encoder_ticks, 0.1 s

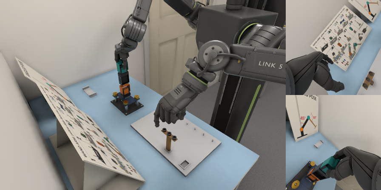R joints 131 -1 -137 90 111 -81 134, 527 -71 210, -1 -2 -100, 38 -92 2, 17, tips 13 24 105, 20 54 105, 6 54 106, -8 36 47, -18 35 43. L joints 131 81 -124 126 70 -67 52, 469 327 213, 0 0 -100, -100 -6 0, 41, tips 13 -4 104, 13 -79 105, 5 -37 63, -8 -34 55, -18 -33 50. Torso joints 633. Base. Camera 634 656 557, -21 -79 -57, -96 29 -4
3540,2037,492,3067,3313,1124,3576,17,13,24,105,20,54,105,6,54,106,-8,36,47,-18,35,43,3534,2968,640,3476,2848,1285,2635,41,13,-4,104,13,-79,105,5,-37,63,-8,-34,55,-18,-33,50,633,0,0,2048

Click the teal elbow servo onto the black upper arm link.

3544,2035,490,3063,3319,1124,3569,19,13,23,104,20,56,104,6,56,105,-8,36,46,-18,34,44,3474,2905,619,3565,2725,1238,2906,26,13,-16,104,13,-66,105,5,-36,63,-8,-34,55,-18,-33,50,632,0,0,2048
